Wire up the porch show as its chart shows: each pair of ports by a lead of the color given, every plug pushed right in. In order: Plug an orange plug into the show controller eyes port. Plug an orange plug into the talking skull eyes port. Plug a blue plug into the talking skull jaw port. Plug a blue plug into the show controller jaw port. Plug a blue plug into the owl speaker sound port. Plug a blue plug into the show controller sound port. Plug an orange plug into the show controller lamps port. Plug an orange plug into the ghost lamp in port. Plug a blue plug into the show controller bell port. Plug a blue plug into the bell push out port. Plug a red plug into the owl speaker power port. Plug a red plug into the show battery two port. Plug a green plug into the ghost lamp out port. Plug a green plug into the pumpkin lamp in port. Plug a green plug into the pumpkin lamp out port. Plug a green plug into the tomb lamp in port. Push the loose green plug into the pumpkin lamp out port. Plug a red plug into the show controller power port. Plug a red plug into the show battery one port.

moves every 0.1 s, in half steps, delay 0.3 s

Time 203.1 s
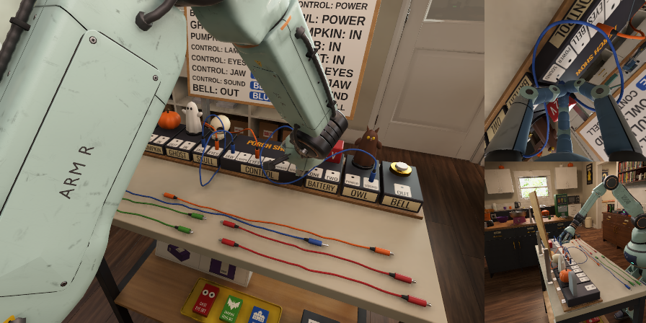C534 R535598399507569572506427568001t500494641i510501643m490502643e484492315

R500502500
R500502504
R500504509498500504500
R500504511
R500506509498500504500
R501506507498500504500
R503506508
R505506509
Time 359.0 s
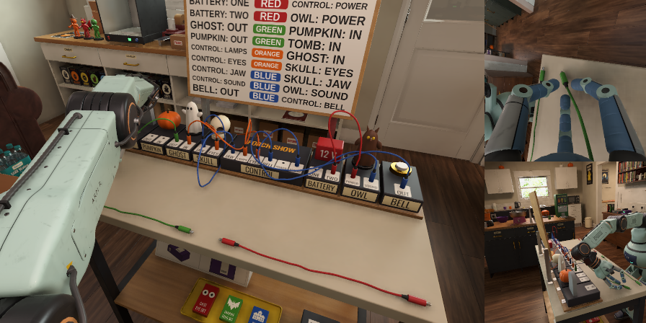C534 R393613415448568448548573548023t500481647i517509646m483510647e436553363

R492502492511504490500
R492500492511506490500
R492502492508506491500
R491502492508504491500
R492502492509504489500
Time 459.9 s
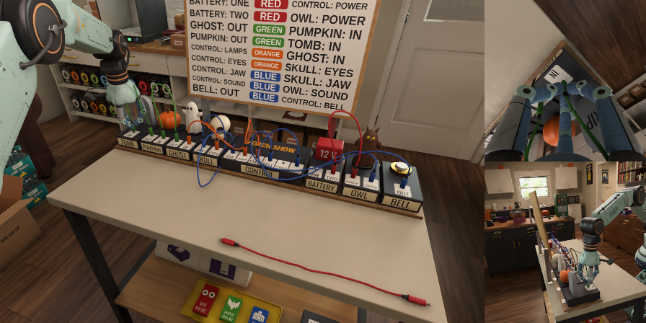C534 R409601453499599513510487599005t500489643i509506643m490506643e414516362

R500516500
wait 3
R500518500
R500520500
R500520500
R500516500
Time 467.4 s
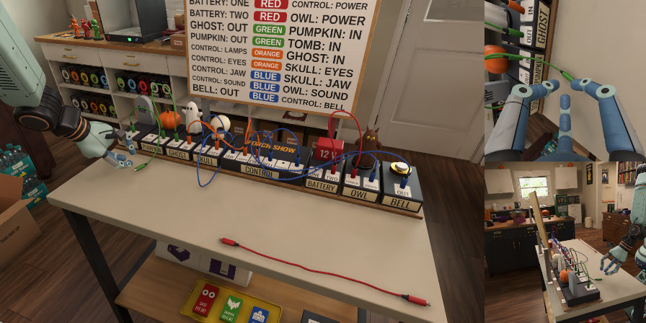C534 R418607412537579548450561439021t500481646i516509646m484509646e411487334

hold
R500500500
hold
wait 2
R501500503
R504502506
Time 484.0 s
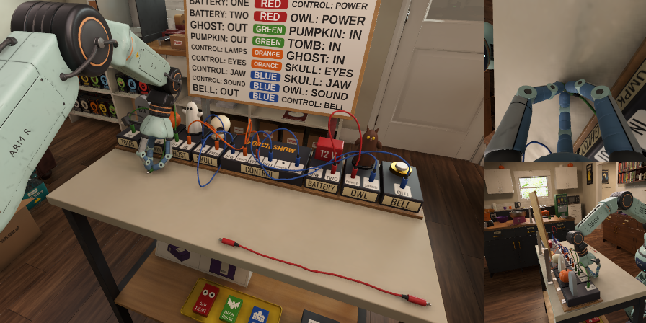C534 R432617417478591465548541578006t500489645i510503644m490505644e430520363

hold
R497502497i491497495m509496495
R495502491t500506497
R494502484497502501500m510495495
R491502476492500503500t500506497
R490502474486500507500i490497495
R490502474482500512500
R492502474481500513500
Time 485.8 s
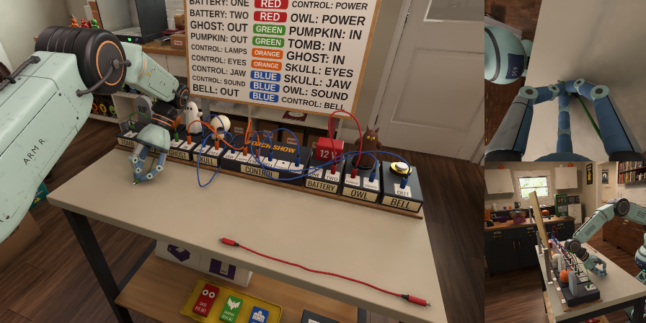C534 R427617404464573442539568562003t500493643i510502644m490503644e433529367

R500500500
Rt500498501i496502498m504501498
R500500500t500495502i499504500m500503500
hold
R500500500t500500501i496501499m504500499
Rt500506498i491498496m509497496
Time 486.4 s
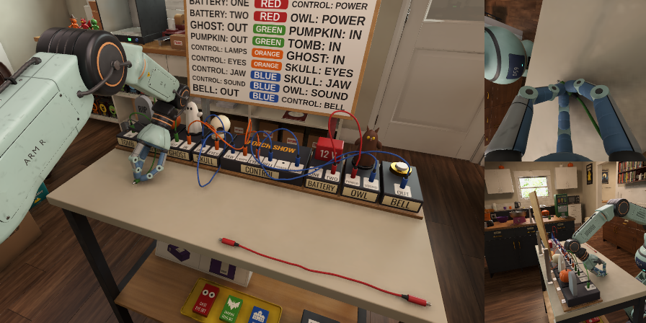C534 R427617404464573442539568562003t500492643i510502644m490503644e433530367

Rt500507497i490497495m510496495
R500500500
Rt500501499i491499496m508498496
Rt500495502i499503500m500503500
hold
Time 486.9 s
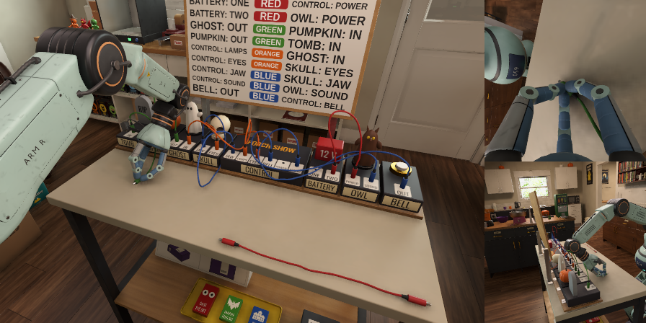C534 R427617404464573442539568562003t500493643i510502644m490503644e433530367

Rt500497501i498502500m502501500
Rt500504498i493499497m507498497
Rt500504498
Rt500504498i492498496m507497496
Rt500503499i491498496m508497496
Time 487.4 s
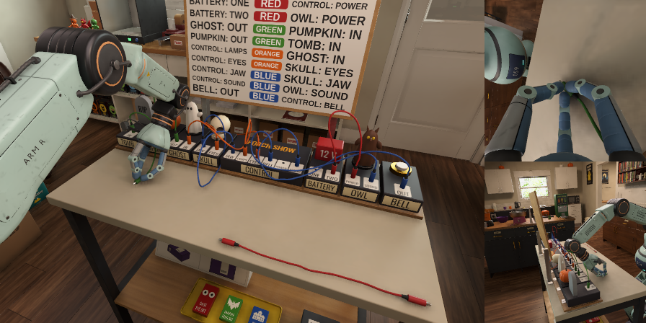C534 R427617404464573442539568562007t500488645i510503644m490505644e433529367

Rt500503499i490497495m510497495
Rt500503499i489497495m510496495
Rt500499500i493499497m506499497
Rt500495502i499503500m501502500
hold
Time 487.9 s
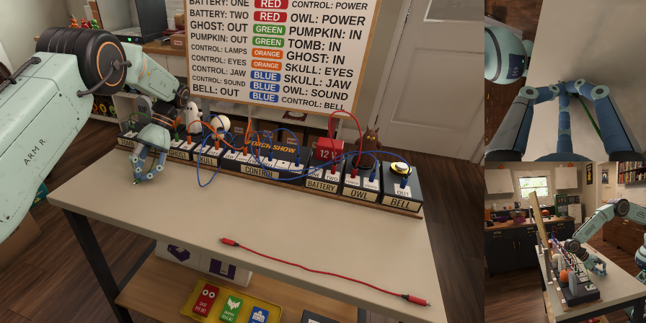C534 R427617404464573442539568562003t500493643i510503644m490504644e433529367

Rt500499501i496501499m504500499
Rt500504498i492498496m507498496
Rt500504498i494499497m506498497
Ri493499497m507498497
Rt500502499i492498496m508498496
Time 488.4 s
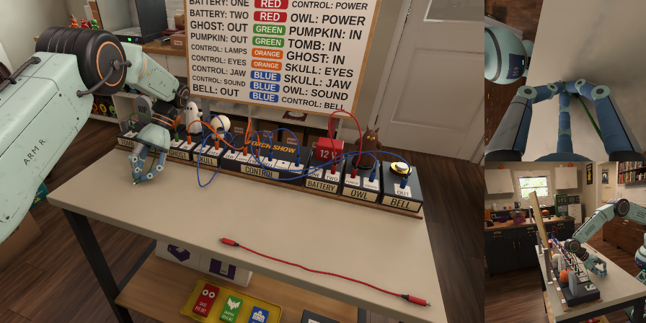C534 R427617404464573442539568562006t500489645i510503644m490504644e433529367

Rt500503498i491498495m509497495
Rt500504499i490497495m510496495
Rt500503499
Rt500497502i498502500m502501500
Rt500495502i499503500m501502500
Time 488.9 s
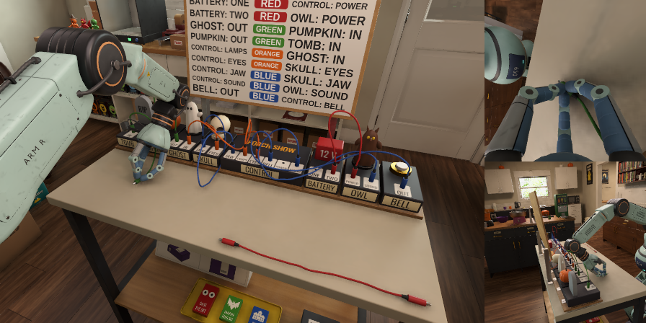C534 R427617404464573442539568562003t500492643i510502644m490503644e433529367

Rm501502500
Rt500502499i494500497m506499497
Rt500507496i489497494m511496494
hold
Rt500504498i489497495
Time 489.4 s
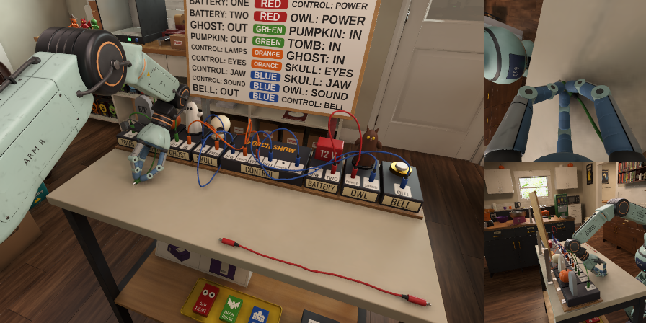C534 R427617404464573442539568562006t500489645i510503644m490504645e433529367

Rt500501500i491498496m509498496
Rt500495502i499503500m501502500
Ri499503500
hold
Rt500503499i494499497m506499497
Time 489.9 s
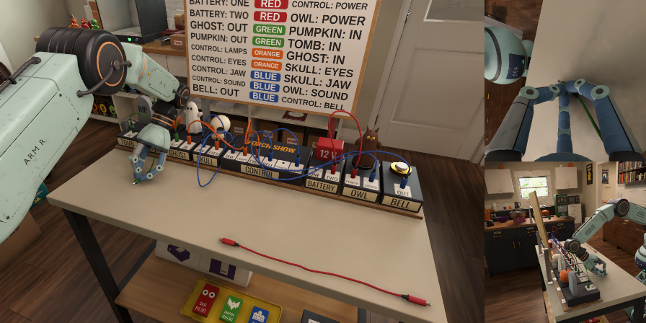C534 R427617404464573442539568562003t500493643i510502644m490503644e433529367

Rt500502500i496500499m504500499
Rt500502500i495500499m504499499
Rt500501500i494500498m505499498
Rt500502499i493499497m506498497
Rt500502498i492498496m507498496
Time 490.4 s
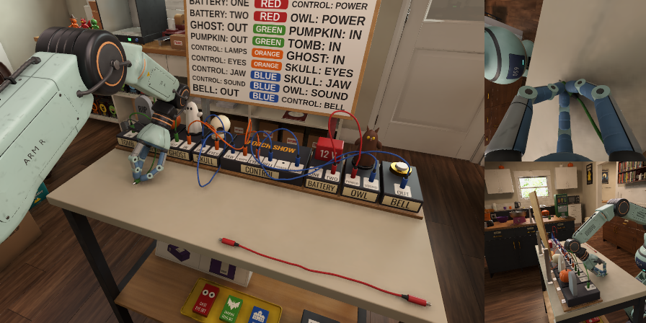C534 R427617404464573442539568562004t500491644i510503644m490504644e433529367

Rt500503498i491498495m509497495
Rt500503498i490498495
Rt500504498i489497494m510497494
Rt500498501i496501499m504500499
Rt500495502i499503500m501502500
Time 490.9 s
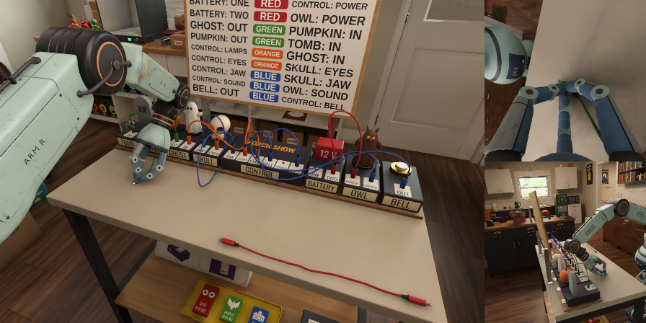C534 R427617404464573442539568562003t500492643i510502644m490503645e433529367

Rt500496502
R500502500t500503499i492499496m508498496
R500504500t500511495i485494491m515493491
R500506500
Rt500505497i487496493m512496493
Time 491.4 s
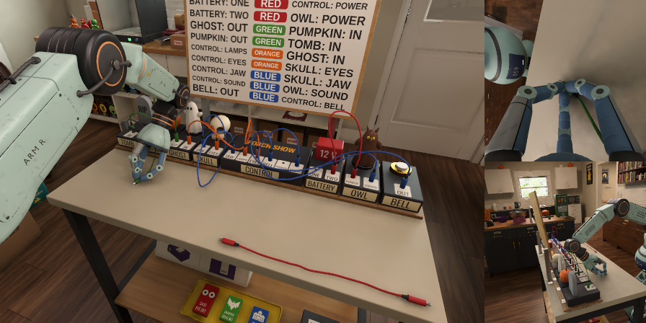C534 R427617404464573442539568562006t500489645i510503644m490504645e433529367

R500504500t500503498i488498494m511498494
Rt500508495i482494489m518494489
Rt500509494i481494488m518493488
Rt500510494i480494488m519493488
Rt500510494i480494487m520493487
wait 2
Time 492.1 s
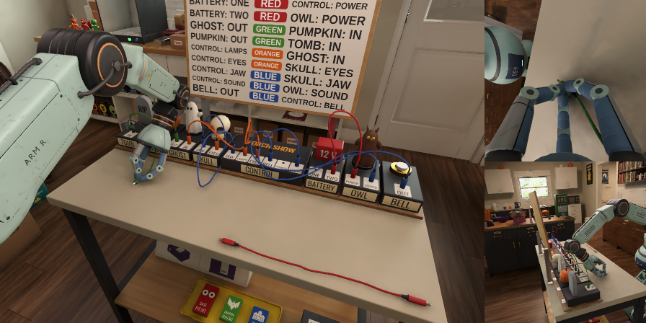C534 R427617405464573442539568562002t500494643i510500644m490501644e433530367

R498482499502500501500
R497460501504500500500
R497440501517500490500
R497428503531500479500
R495418502540502474500
R495414502543502473500
R495412502543502473500
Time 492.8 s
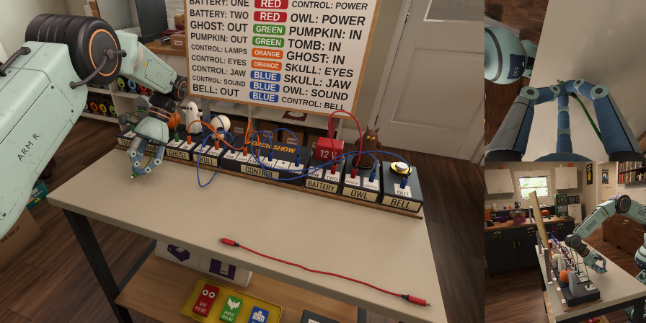C534 R426610405466577446541563566001t500494642i510501644m490502644e431521363

R495414502543502473500
R493416506543502471500
R490420513543502471500
R481432529543502473500
R474448545541502472500
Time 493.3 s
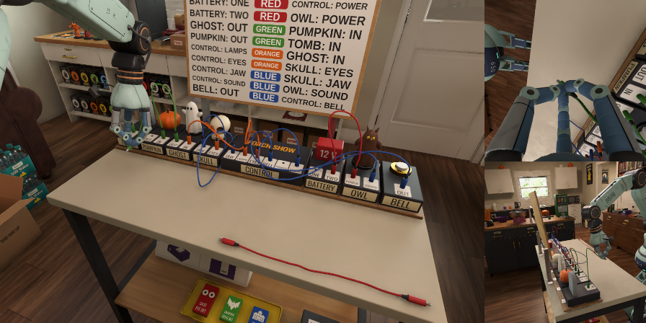C534 R426588406489598482553521582001t500494642i510501644m490502644e424491339

R467468560542502470500
R464488567543502473500
R469510570545502472500
R481534564543502471500
R494554552543500473500
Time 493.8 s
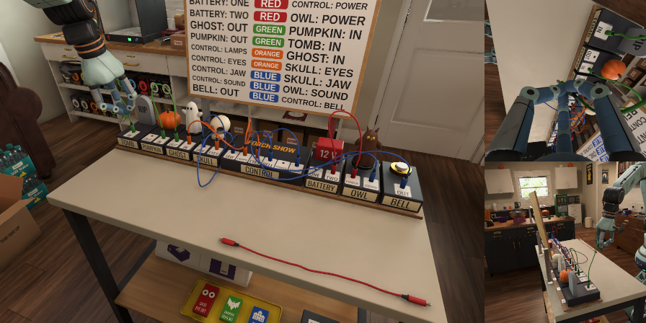C534 R421572417517596521554473580001t500494642i510501644m490502644e417481323

R504568541542500475500
R508574532530500482500t500510494i479493487m521492487
R513572530514500493500
R517566527
R516556522501500498500t500510494m521492486
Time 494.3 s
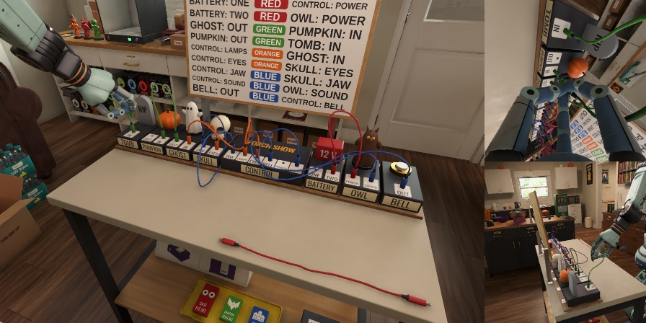C534 R418581434540573555542432560001t500494642i510501644m490502644e411485331

R511544516
R508532512
R505518509
hold
hold
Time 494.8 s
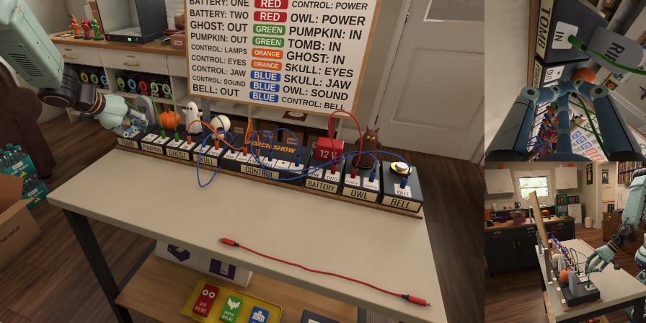C534 R421597441542569559540427556001t500495642i510501644m490502644e410494343

hold
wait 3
R502500501502500501500
R503502503505500502500
R504504506509500504500
R506504507509500504500
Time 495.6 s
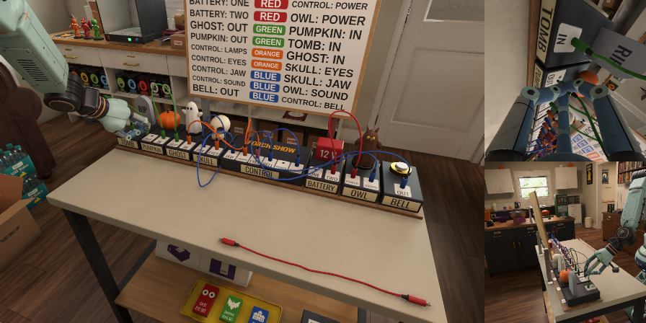C534 R422599442542568559540427556001t500495642i510501644m490502644e410495345

R506504507509500504500
R505504504507500503500
R505504504505500502500
R505506502
R505506502502500501500
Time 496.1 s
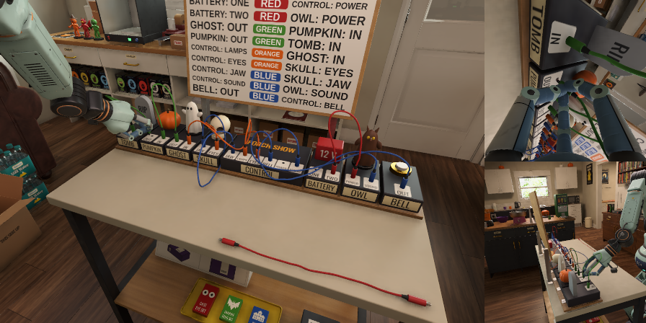C534 R423600444540565565542424550001t500495642i510501644m490502644e411496345

R505506502
R505506502
R502506501
R498506499
R498506499
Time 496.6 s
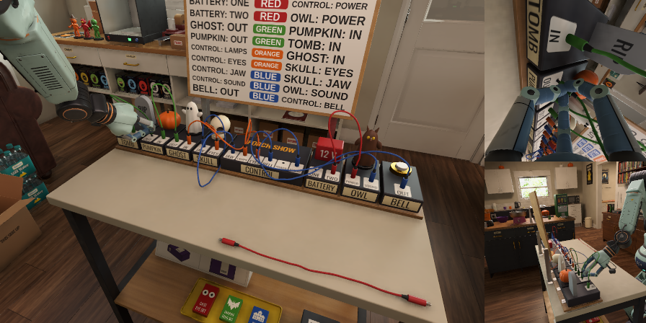C534 R424601444539564566543424548001t500495642i510501644m490502644e411497346

R498508499
R500508500
hold
R500506500
hold
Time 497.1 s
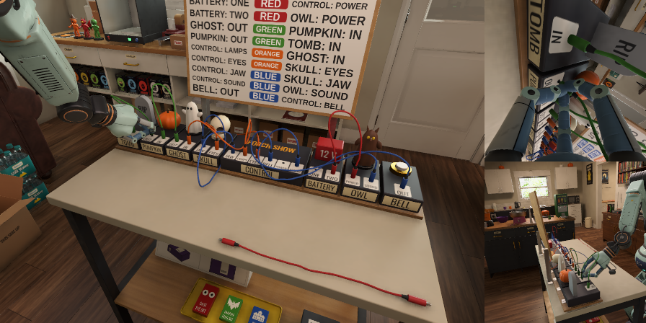C534 R424602444540564566543424548001t500495642i510501644m491503645e411497347

Ri478492486
hold
hold
R498506499t500512493i475491483m523489483
Rt500513492i473490481m525488481
R498506499t500513491i473489480m525487480
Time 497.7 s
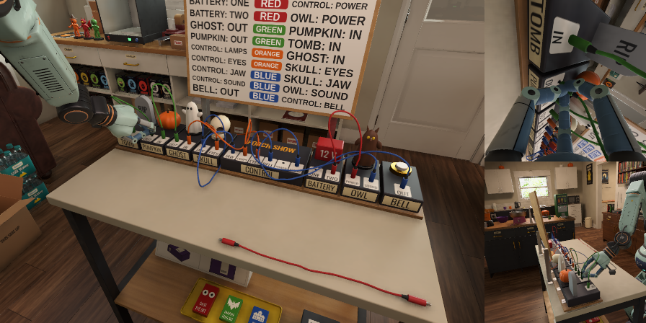C534 R424603444539564566543424548000t500495642i511501644m491503645e411498347

R498508499t500513491
hold
R500510500m525487480
hold
hold
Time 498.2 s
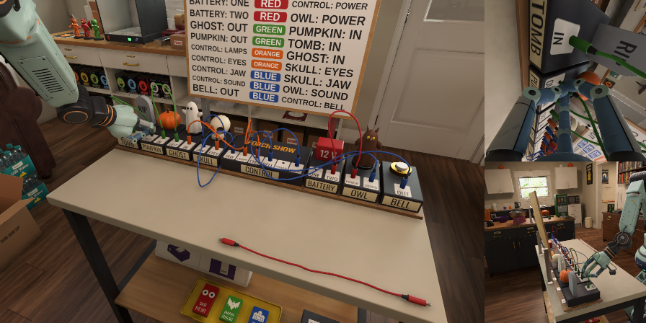C534 R424603444540564566543423548000t500497642i511501644m491504645e411498347

hold
R503502499t500509494i475490483m522487483
R503498499t500500499i486496492m512493492
R503496499t500490504i500504500m498501500
R503494499497498501500t500487505i505507502m494504502
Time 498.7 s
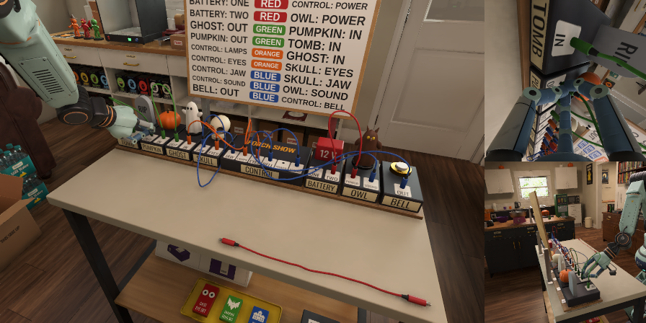C534 R424603444539563566543423548000t500498641i511500644m492505644e411498347

R503490499487496505500i505507502m494505502
R504488502474492508500i503506502
R503486503469490510500
R502484505471490511500
R502486505471488511500
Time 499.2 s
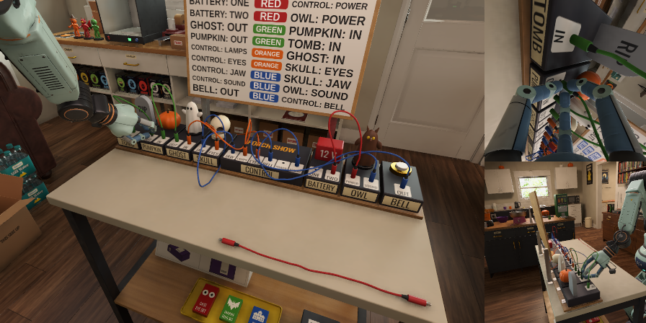C534 R424602444537567564544426552014t500485646i514505646m488507646e412496346

R503486503471488511500
R500488504470488513500
R500488504468488512500
R501490507468488512500
R505492509470490513500
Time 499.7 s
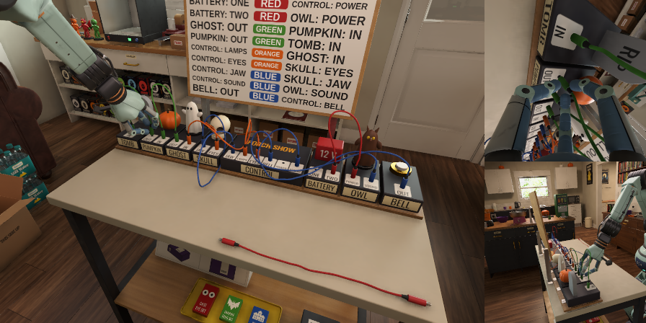C534 R425598444524585546544448573018t500483647i514509647m485509646e416495345

R506494511473490512500
R505496513476490509500
R503500508487494505500
R501500503
hold
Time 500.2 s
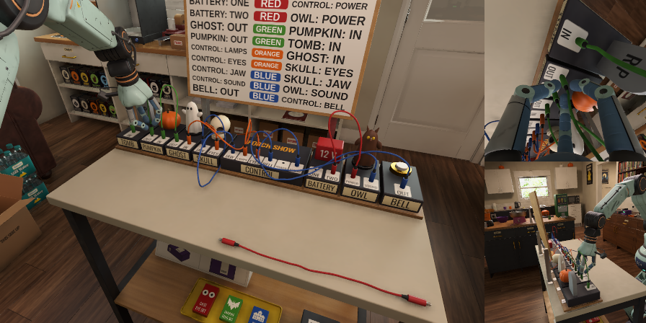C534 R425596446509597522540476588018t500483647i514509647m485508646e419503352

hold
Rm500501501
hold
hold
hold
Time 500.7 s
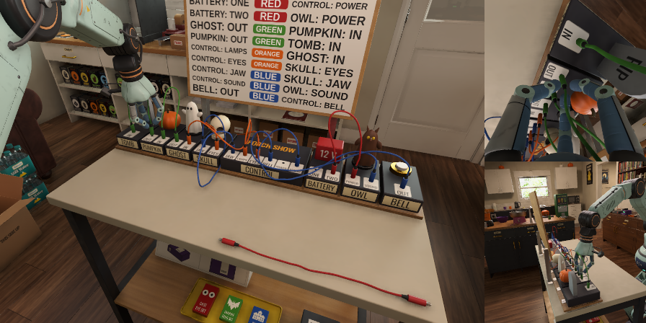C534 R426596447507598517539482591018t500483647i514509647m485508646e419506354

hold
Rm500501500
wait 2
R504502502
R505504502t500506500i496497500m505497500
hold
R502502501t500506500i495497500m505497500
Rt500506500i495497500m505497500
R500502500t500506500i495497500m505497500
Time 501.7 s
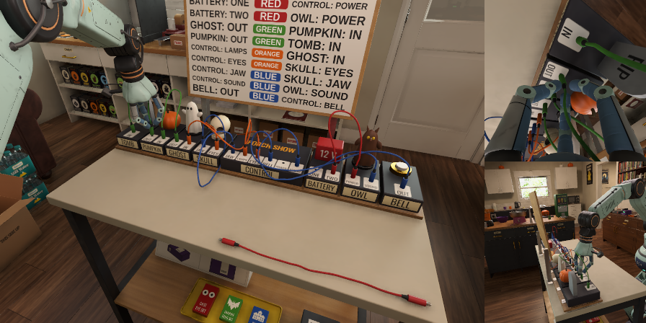C534 R426596447507598517539482591013t500486647i513508647m488507647e419506355

Rt500501499i495497499m506496499
Rt500504498i497498498m504497498
Rt500508496i492496495m509494494
Rt500512495i488494493m512492492
Rt500512494i486493492m514491491
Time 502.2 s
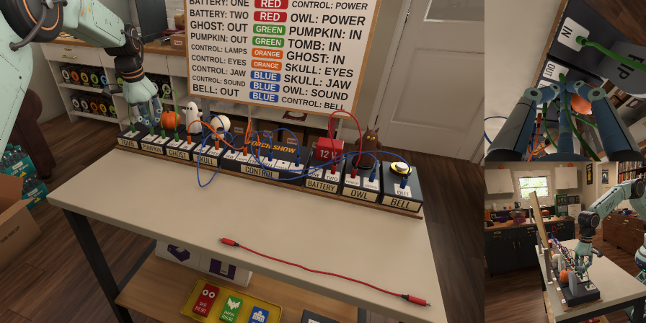C534 R426596447507598517538482591003t500490648i509504648m492505648e420506355

hold
R500504500
R499504497
R497506497
R497508497
R496512498
R496516498
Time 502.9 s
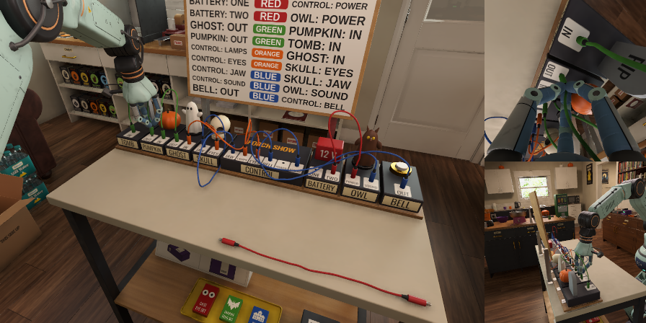C534 R426596447507598517539482591001t500492647i508504647m493506648e420506355

R497520497
R497522497
R497526497
R499526497
R499526497
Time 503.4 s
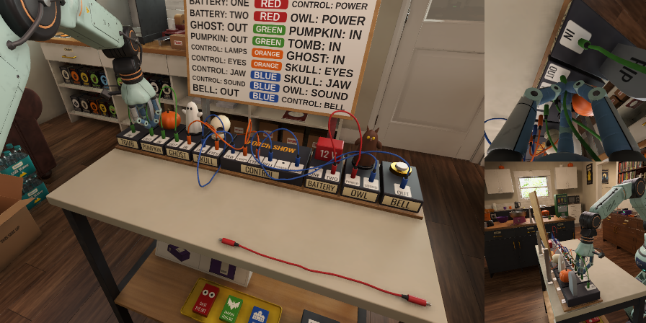C534 R426597446507598517538481590001t500493647i508504647m493506647e419505354

R499530497496500500500
hold
hold
Rm513489493
R499518497t500507497i489494494m510491494
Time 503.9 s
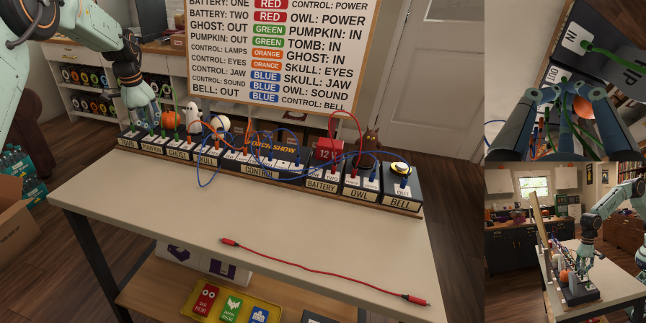C534 R425598446507598518538481590001t500494646i508505647m493507647e419506354

R500510500t500498499i497498497m502496497
R500502500t500489500i505503499m493501499
R501496498t500487501i507505500m490502500
R497488492t500489501i508505501m490503501
R492482483t500496500m492503501
R488478468i502501500m494503501
